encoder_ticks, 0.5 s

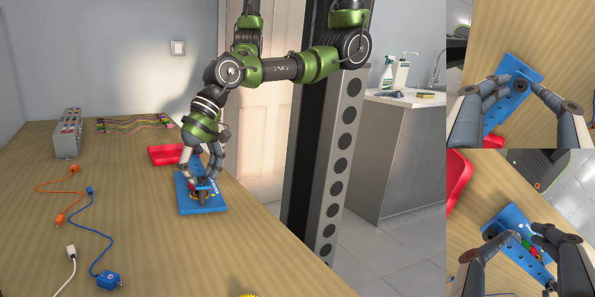R joints -54 7 77 -37 -91 -80, 375 79 95, -4 4 -100, -71 70 5, 30, tips 0 -23 145, 12 25 147, -12 24 146. L joints 0 -10 96 -15 -51 -155, 448 238 93, -5 -2 -100, 94 33 -5, 33, tips 0 26 145, 12 -24 146, -12 -24 146. Torso joints 835. Base. Camera 649 807 374, -38 -86 -33, -92 40 2
1439,2132,2929,1631,1017,1133,30,0,-23,145,12,25,147,-12,24,146,2043,1933,3142,1880,1463,286,33,0,26,145,12,-24,146,-12,-24,146,835,0,0,2048

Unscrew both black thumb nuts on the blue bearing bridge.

1485,2101,2958,1629,1045,1096,32,0,-25,145,12,25,147,-12,24,146,2043,1935,3139,1880,1463,286,33,0,26,146,12,-24,146,-12,-24,146,835,0,0,2048
